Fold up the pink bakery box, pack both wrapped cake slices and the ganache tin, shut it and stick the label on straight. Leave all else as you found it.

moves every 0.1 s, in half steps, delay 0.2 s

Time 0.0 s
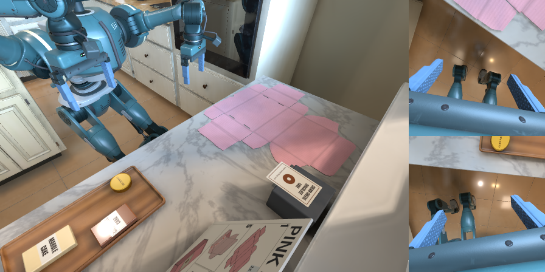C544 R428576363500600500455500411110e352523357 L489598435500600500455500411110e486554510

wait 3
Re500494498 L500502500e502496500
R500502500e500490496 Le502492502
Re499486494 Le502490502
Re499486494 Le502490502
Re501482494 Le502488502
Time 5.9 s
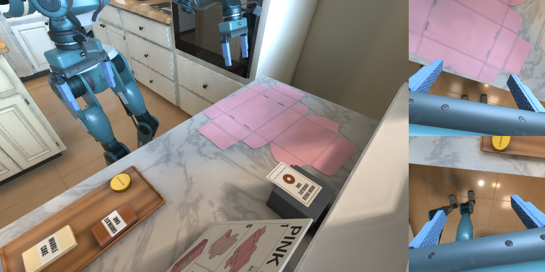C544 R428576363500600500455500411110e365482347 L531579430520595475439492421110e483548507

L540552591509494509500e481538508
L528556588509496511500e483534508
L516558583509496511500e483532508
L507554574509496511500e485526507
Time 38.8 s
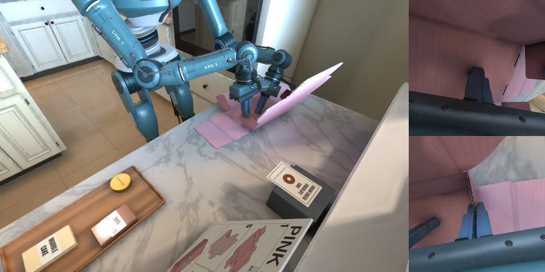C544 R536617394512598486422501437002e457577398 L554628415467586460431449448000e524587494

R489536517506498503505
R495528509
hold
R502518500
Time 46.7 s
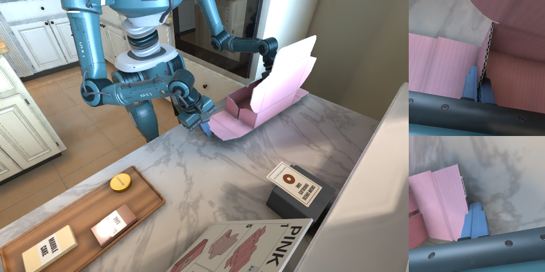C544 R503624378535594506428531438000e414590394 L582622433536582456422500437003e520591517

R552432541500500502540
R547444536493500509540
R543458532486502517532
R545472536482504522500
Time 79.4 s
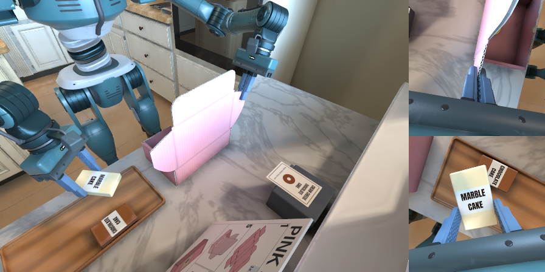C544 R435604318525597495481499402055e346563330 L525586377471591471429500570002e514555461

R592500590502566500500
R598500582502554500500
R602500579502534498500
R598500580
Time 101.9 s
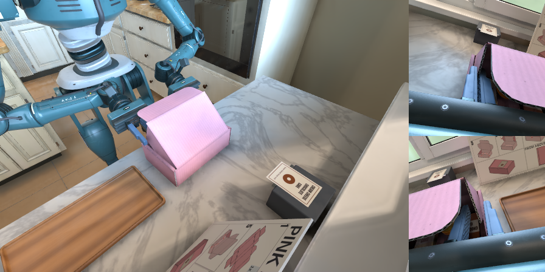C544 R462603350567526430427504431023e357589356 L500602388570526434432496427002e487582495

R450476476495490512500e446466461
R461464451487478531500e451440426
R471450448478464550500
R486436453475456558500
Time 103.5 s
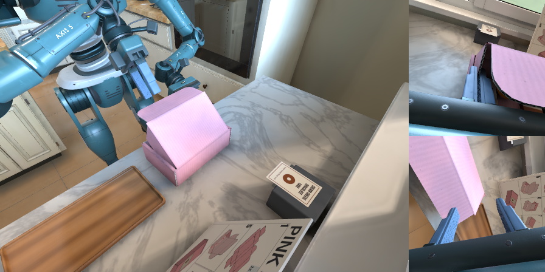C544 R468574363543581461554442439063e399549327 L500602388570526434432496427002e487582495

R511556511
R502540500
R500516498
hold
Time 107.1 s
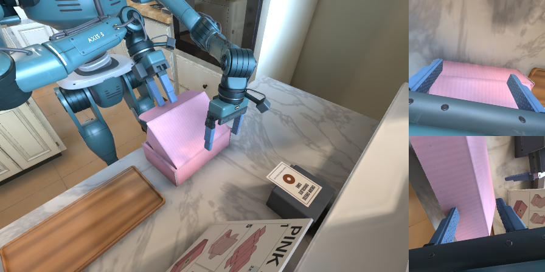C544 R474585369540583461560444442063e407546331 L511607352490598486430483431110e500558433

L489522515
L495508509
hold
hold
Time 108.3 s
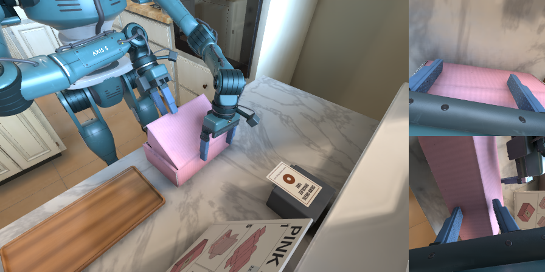C544 R474595369540583461560444442048e405550331 L508617354491599486431483430110e497564435

R511518487
R511514487
R509510489
R505510493498502498497
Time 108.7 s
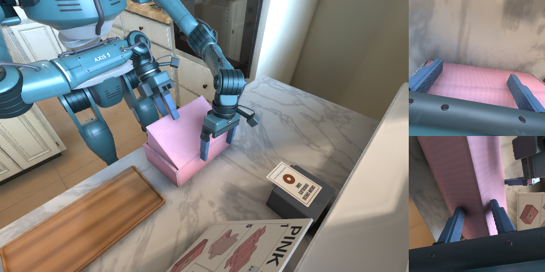C544 R476599368540583462560445442045e404551332 L508617354491599486431483430110e497564435

R502516498
R496526502
R494530505
R491530507502500502512
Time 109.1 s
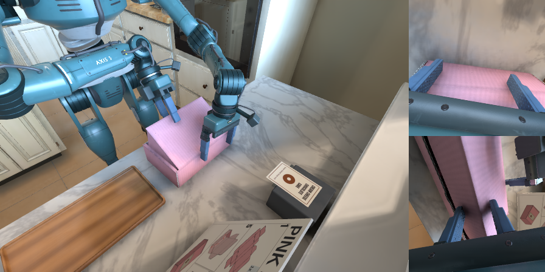C544 R476601367540583461559444442043e404552332 L508617354491599486431483430110e497564435

R485520513515500515500
R480512520526500526514
R480512520529500530500
R484520518527500528500
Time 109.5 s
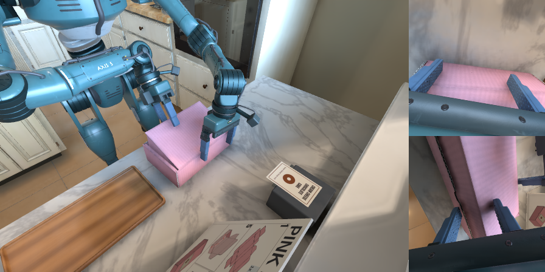C544 R474606369535587466563451439059e403555333 L508617354491599486431483430110e497564435

R489528511522500522500
R495530507520500518500 L502500500
R496534504511500511500
R500532502
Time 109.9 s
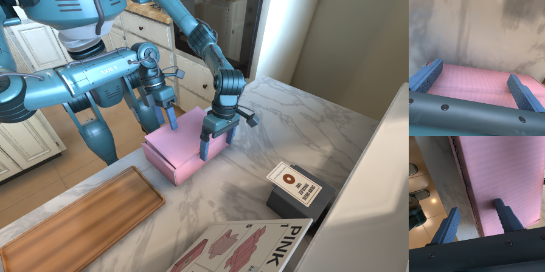C544 R471610372518597482569474432060e403556333 L508617354491599486431483430110e497564435

R500522500e500502500
hold
hold
hold
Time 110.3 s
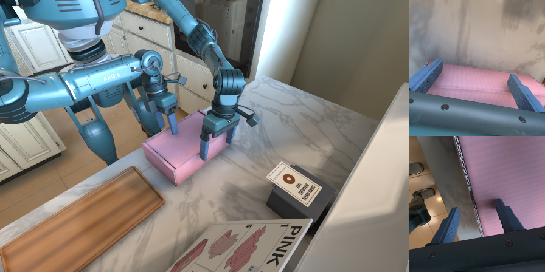C544 R470614372516598484569478432060e403557334 L508617354491599486431483430110e497564435

hold
R500472496 L502482498500500500460
R499434488504502502460 L506464495496502498460
R499414464512520499460 L508454495480518482460e526500538
R497422444520540496460 L508456497463534463460
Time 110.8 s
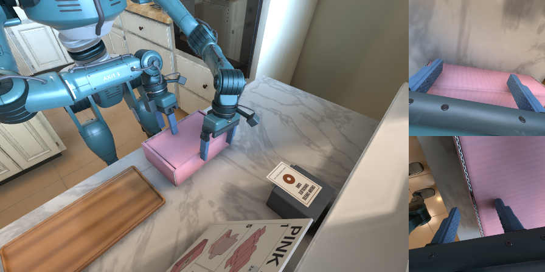C544 R470613372515598485570478432059e403556334 L508616354491599486431483430109e498564435

R498434430524550496460 L508458497453540452460
R497440422526552496460 L510458495451540448460
R498454416526552496467 L515460493453538448460
R500464412524552494500 L519462492455536448500
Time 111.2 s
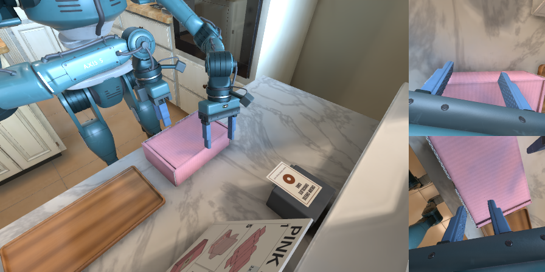C544 R470596362515599493551486415033e398551327 L510607353508593464415487448072e503566447

R502474407524550494500 L525466492461530449500
R502480409524548494500 L529470491468524453500
R501490442514530497500 L533472487472522454500
R500498478504512500500 L535474487476520454500
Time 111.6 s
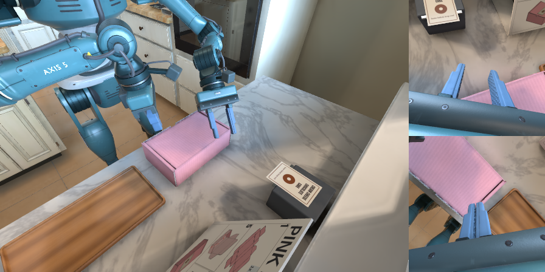C544 R470588344518598505516502401000e388549323 L514599352526570433404509473036e506569463

R500500500 L537480489482518453500
R500500502 L539482484484518451500
L538490480487518449500
L540496480491518449500
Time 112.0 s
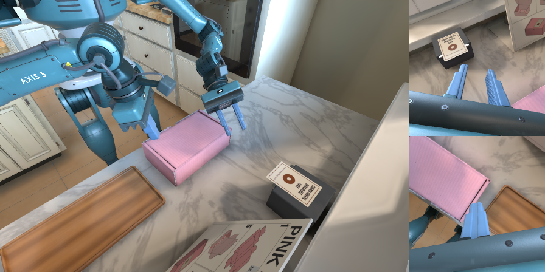C544 R470587336521597509502509400000e386549322 L521593349535546418409537483032e506570469

L538502478496518450500
L536508477497518450500
L534514475501520448500
L532520477505520447500
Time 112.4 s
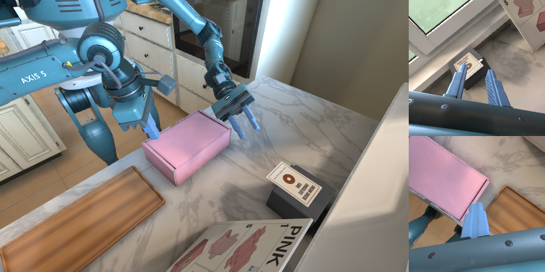C544 R470587336520598508502508400000e386549322 L529592345537527411427567490032e505571469

L528526479509522449500
L522534482512524451500
L519536484514526453500
L513540489514524457500
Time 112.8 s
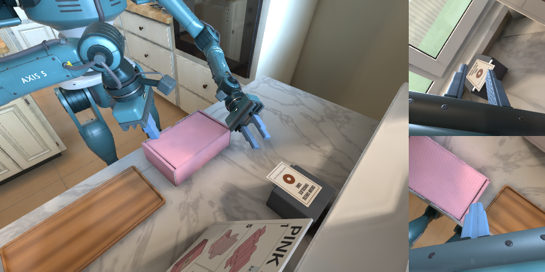C544 R470587336520598508502508400000e386549322 L536596340531517407456590502032e502573463

L511538491510516473500
L507538493
L504522496
hold
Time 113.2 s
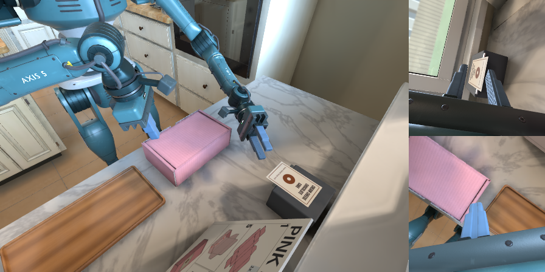C544 R470587336520598508502508400000e386549322 L539604337521518404486598515032e498575457

L502500500
hold
hold
L511508489500500500496
L520514480
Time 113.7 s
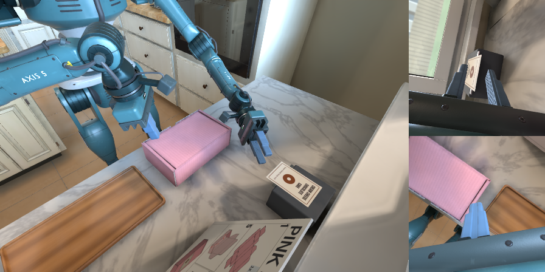C544 R470587336520598508502508400000e386549322 L540607337521518404486598516032e496576454

L524514472500498500500
L524510472
L522508476
L516506482
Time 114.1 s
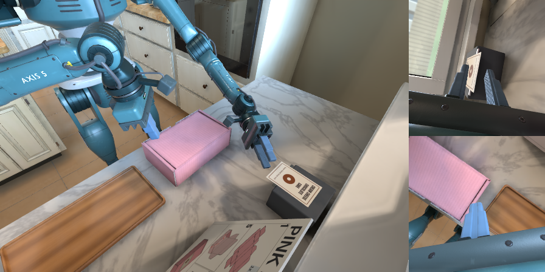C544 R470587336520598508502508400000e386549322 L543609333521518404486598515028e494575447

hold
L502500496
hold
L500500500500500500472
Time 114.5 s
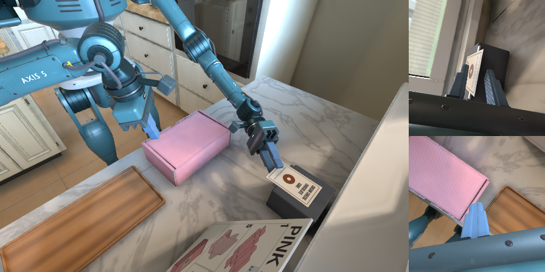C544 R470587336520598508502508400000e386549322 L547610329521518404486598515028e493570437

hold
hold
hold
hold
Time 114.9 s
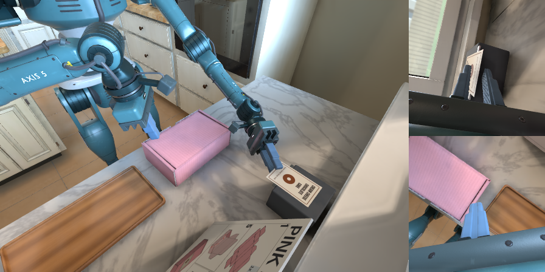C544 R470587336520598509502508400000e386549322 L547610329522518404486598515016e493570437

hold
L500510502
L495502509
L486490519
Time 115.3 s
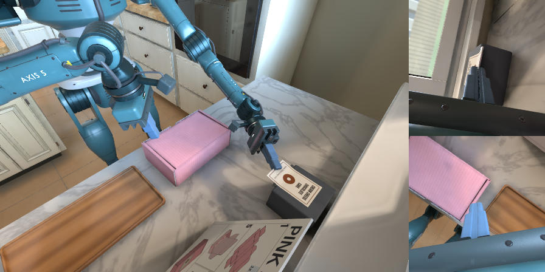C544 R470587336521597508502508400000e386549322 L547609329522517404487598514000e493570437

L475466530
L469442533500500498500
L466420527493500491500
L462410522487498485500
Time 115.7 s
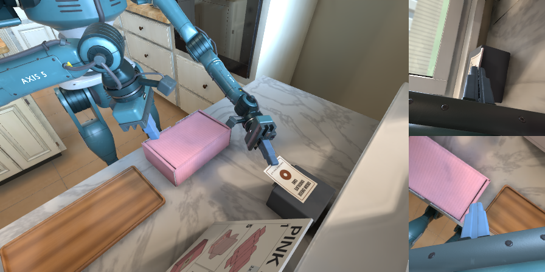C544 R470587336520598509502508400000e386549322 L544606332522518404486598515000e496574448

L436430526487500485500
L409468536491504489500
L393492542495504492500
L391500542
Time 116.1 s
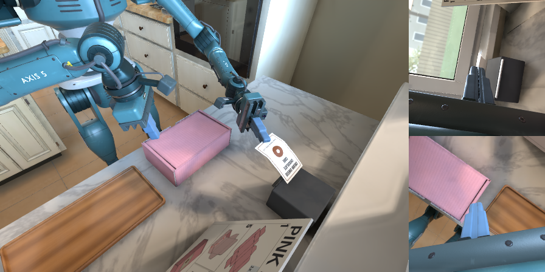C544 R470587336521597509502508400000e386549322 L535590338524510403494599509000e502573463

L389502542
R502500500 L387502542498502502500e478516546
R510504505 L389502542499500506500
R519508510 L399502539501500508500
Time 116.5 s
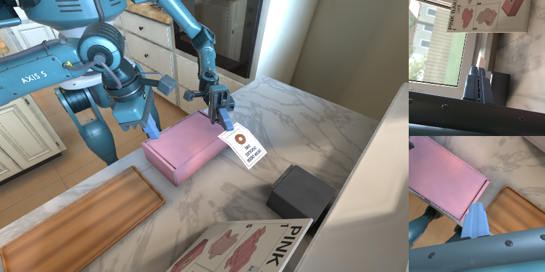C544 R470587336520598509502508400000e386549322 L512590348523508403497600508000e498578476

R515508509 L434502526
hold
hold
hold
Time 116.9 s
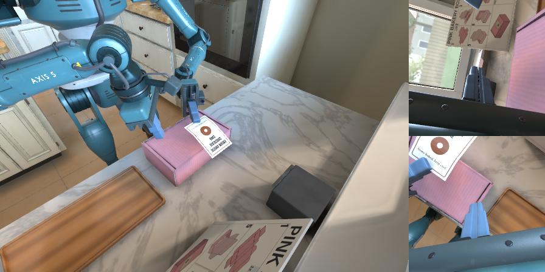C544 R472588338520598509502508400000e388549323 L492590355523509403493599508000e494580483

hold
L500500500
R506502503 L477502510500500504500
R515508509 L432504526503498508500
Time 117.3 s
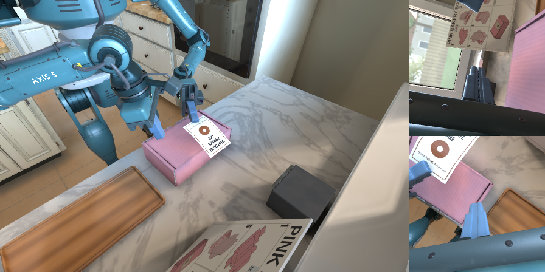C544 R473588338520598508502508400000e388549323 L492590355522509403493599508000e493581483

R523510514 L416512544507496509500
R525512514 L433528556513494509500
R521508512 L466532549512494505500e489500531
L488520525
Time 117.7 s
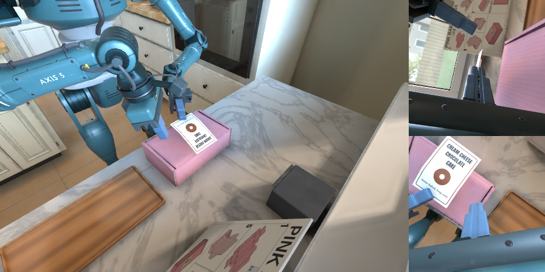C544 R475589339520598508502508400000e391550324 L481591360523512404488599510000e490583486

hold
hold
hold
R500502500
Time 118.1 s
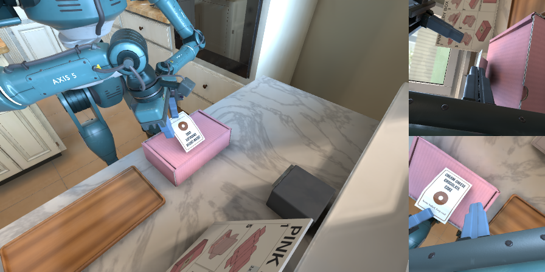C544 R478590341520598508502508400000e393550325 L477596367526518405486598515000e488583490

R502504502 L498502500
R515516513 L496514502
R531528527 L494526505
R539536535 L495532507500502500500
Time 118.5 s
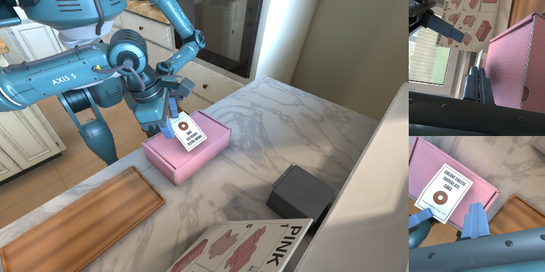C544 R478591341520598508502508400000e393550325 L477596367526518405486598515000e488583490

R539538533 L495534509
R535542529 L493534509
R529546528e524512522 L491532507
R522552522e518514518 L494520505
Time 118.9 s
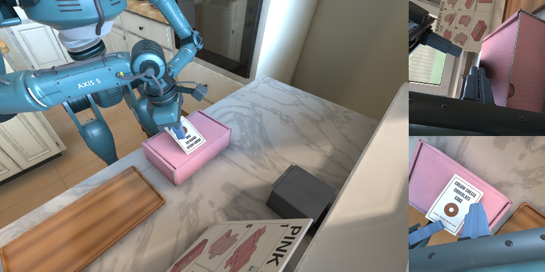C544 R485598347520598508502508400000e400553330 L476602368525518405486598515000e485585492

R518556516
R511548511
R507532507
R502516504
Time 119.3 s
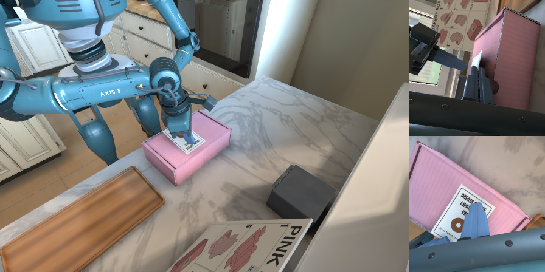C544 R490608352520598508502508400000e405556334 L475606369525518405486598515000e482586493

hold
R500510502502500500500 L498500500500502502500
hold
hold
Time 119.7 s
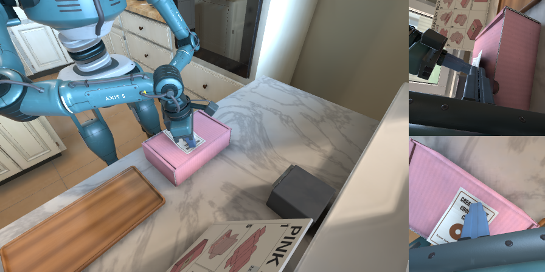C544 R491611352520598508502508400000e405557336 L475606369525518405486598515000e482586493

L498500500500502500513
hold
hold
hold
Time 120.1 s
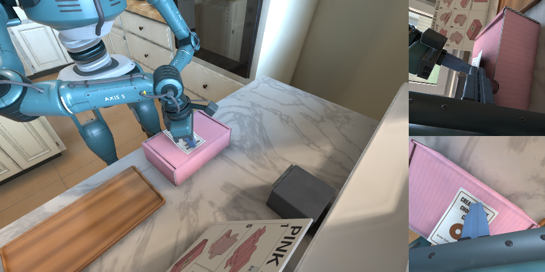C544 R491611352521598508502508400000e405558336 L475606369525518405485598515005e482586493

L498500502500500500500
L493500509
L482500518
L474498524
